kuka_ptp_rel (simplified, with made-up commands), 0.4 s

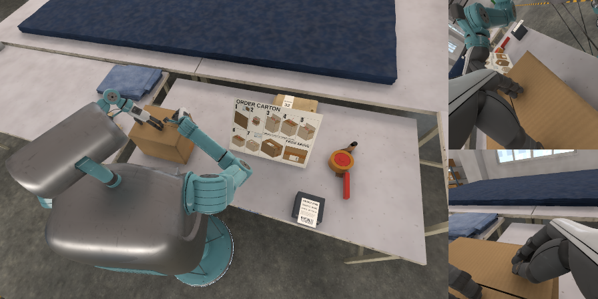R joints 36 16 -49 107 10 -62 90, 520 34 987, 19 72 -67, 97 -26 0, 0, tips 14 41 124, 22 51 125, 5 49 125. L joints 60 37 -51 86 94 -82 -69, 483 153 979, 10 -5 -99, 26 97 -3, 96, tips 14 12 122, 22 -105 124, 4 -107 125. Torso joints 358. Base. Camera -138 -359 1850, 48 13 -87, 7 -99 -11

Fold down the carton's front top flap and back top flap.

R: PTP_REL {A1 0.19, A2 -0.24, A3 -0.01, A4 -0.04, A5 -0.01, A6 -0.25, A7 0.00}
L: PTP_REL {A1 0.06, A2 0.12, A3 0.07, A4 0.33, A5 0.06, A6 -0.09, A7 0.27}
L: SET_thumb({thumb_x 1.0, thumb_y -1.3, thumb_z -0.8})
